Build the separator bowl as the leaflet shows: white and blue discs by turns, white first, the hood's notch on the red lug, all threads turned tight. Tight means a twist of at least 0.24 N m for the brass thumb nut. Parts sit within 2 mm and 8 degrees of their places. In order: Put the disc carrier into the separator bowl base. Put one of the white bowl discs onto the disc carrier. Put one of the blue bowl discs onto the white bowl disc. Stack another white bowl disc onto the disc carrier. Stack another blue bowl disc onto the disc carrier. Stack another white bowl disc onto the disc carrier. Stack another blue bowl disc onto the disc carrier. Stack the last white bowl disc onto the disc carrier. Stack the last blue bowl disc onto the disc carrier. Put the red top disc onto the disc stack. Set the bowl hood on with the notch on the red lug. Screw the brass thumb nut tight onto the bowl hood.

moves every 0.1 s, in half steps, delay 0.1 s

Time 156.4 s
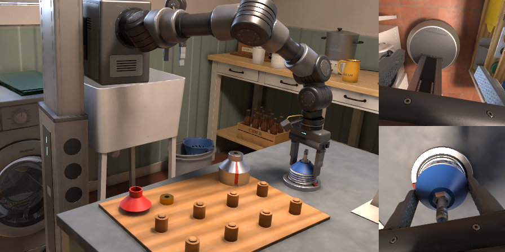C518 R591622542500600500444500583077e541516529 L487570670500600500553500415110e473484728

hold
hold
hold
R498482500
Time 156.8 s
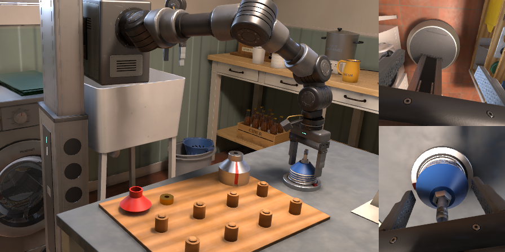C518 R591622542500600500444500583088e541516529 L487570670500600500553500415110e473484728

R498452500
R493426497
R484414491
R472428486
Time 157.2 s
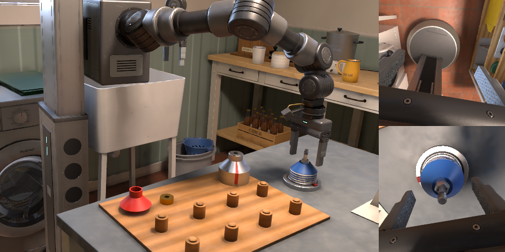C518 R589609542500600500444500583088e536511525 L487570670500600500553500415110e473484728

R465460481e464510459
R461486480e466532457
R461496480e466536458
R463496480498500500500e467530464
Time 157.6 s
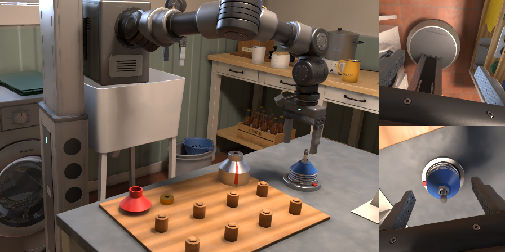C518 R582603538500600501444500583088e528516515 L487570670500600500553500415110e473484728

R461494482e469520470
R457496481498500500462e465500473
R452498478e463464480
R447502473e460440486
